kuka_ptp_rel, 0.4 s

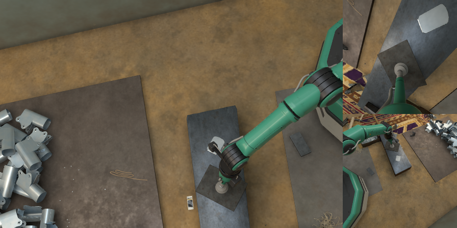R joints -22 83 -2 34 -1 51 -97, 689 250 92, 21 8 -98, -85 -49 -22, 40. Torso joints 15. Camera 714 606 1598, 6 -41 -91, -98 16 -14

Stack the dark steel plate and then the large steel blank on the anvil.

PTP_REL {A1 0.42, A2 -9.10, A3 3.72, A4 8.56, A5 -0.01, A6 -4.65, A7 0.16}
